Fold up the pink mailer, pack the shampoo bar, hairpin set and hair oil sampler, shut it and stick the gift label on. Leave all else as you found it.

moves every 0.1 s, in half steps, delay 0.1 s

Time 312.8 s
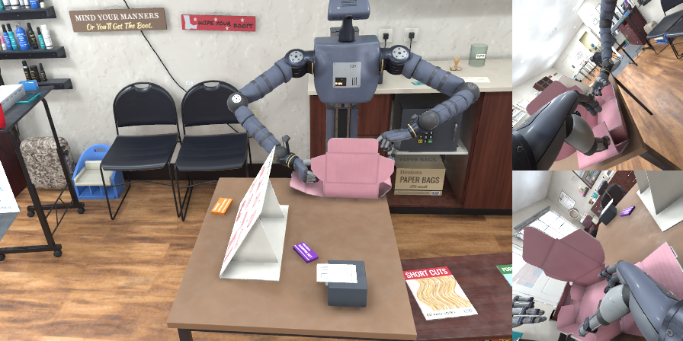C530 R554740659599506487486519403067t515488623i515597626m506544574r490540566l479539560e466693740 L611728667467593484595532494049t515485624i524422625m507422625r490460566l478461560e713687718

Ri498504498 L473492551483486474500
L459504548482486478500e490492479
L444518544478488484500
Ri498504499 L429532535475492490500
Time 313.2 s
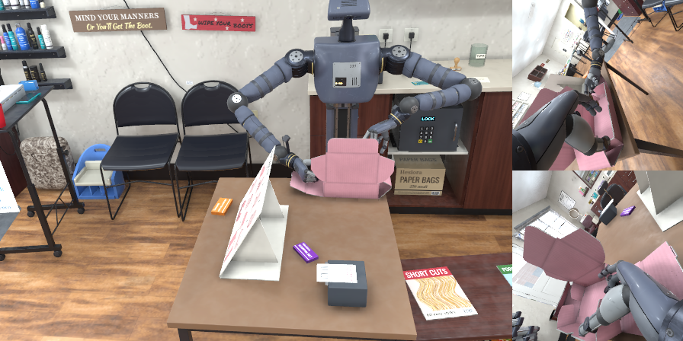C530 R554740660599507487486519403067t515488623i516597625m506544574r490540566l479539560e466693740 L603729678486594468599515500049t515485624i524422625m507422625r490460566l478461560e710685714

Ri498503499 L418544528474494497500
L414550527474494501500
Ri498502499 L414554525472496501500
Ri498502500 L419560516470496499500
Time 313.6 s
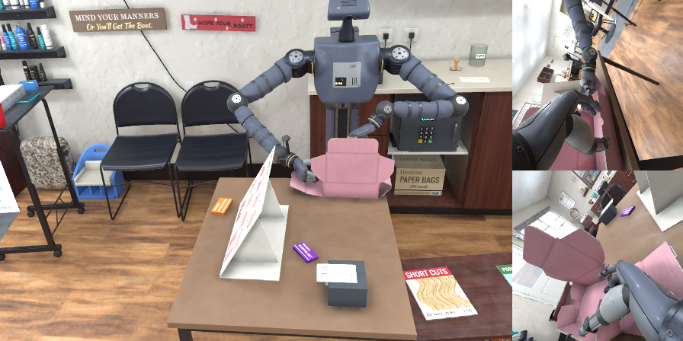C530 R554740660599507487486519403067t515488623i516596626m506544574r490540566l479539560e466693740 L585739684488586450599514501049t515485624i524422625m507422625r490460566l478461560e694706709

L426564507472496499500
Ri498501500 L452542483480496500500
Ri498501499 L480512460
L494498456
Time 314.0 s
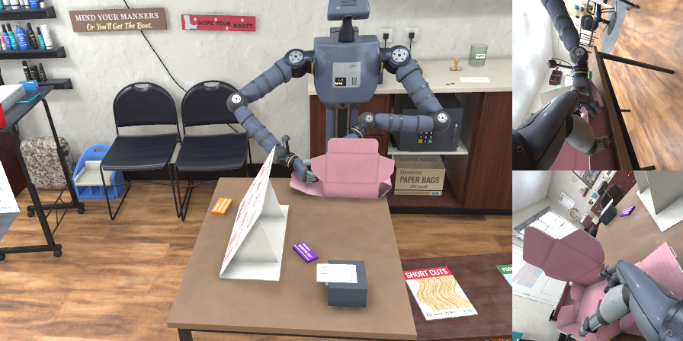C530 R554740659599507487486519403067t515488623i516596626m506544574r490540566l479539560e466693740 L574747681490578438599514502049t515485624i524422625m507422625r490460566l478461560e682717711

Ri498503499 L497496468
Ri498503499 L498498482
hold
hold
